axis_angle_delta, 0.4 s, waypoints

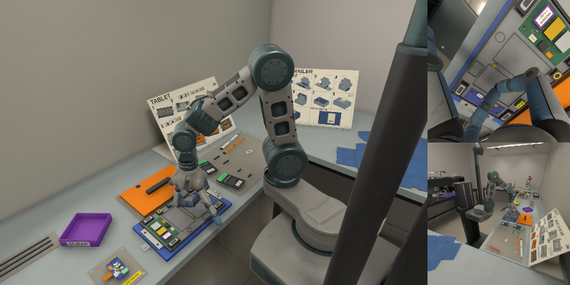R 402 197 865, 0 0 -100, 100 4 0, 160, tips 0 -126 136, 9 0 144, 0 125 137, -9 0 144. Base. Camera -138 514 1473, 68 -52 -52, -63 -78 -4

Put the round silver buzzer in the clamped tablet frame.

position: -5.3 5.4 -0.6; rotation: 0.01 0.08 1.00 5.3; thumb: 0.0 0.0 0.0; index: -0.9 0.0 -0.7; middle: 0.0 0.1 0.0; ring: 0.9 0.0 -0.7
base: 0.0 0.0 0.0
